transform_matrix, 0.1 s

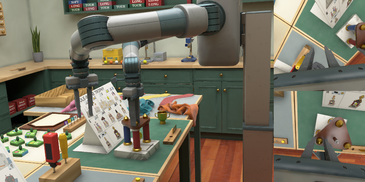R 400 182 170, 0 0 -100, -5 -100 0, 34. L 583 300 237, 0 0 -100, -73 -69 0, 39. Base. Camera -126 1547 642, 34 -91 -22, -94 -34 -6
right matrix: 0.999 -0.052 -0.001 0.400 -0.052 -0.999 -0.003 0.182 0.000 0.003 -1.000 0.170; gripper: 0.034
left matrix: 0.686 -0.727 0.000 0.583 -0.727 -0.686 -0.001 0.300 0.000 0.001 -1.000 0.237; gripper: 0.039
base: 0.000 0.000 0.000

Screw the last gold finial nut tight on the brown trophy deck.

right matrix: 0.829 0.559 0.001 0.400 0.559 -0.829 -0.004 0.181 -0.002 0.004 -1.000 0.170
left matrix: 0.685 -0.728 0.000 0.583 -0.728 -0.685 0.000 0.300 0.000 0.000 -1.000 0.237
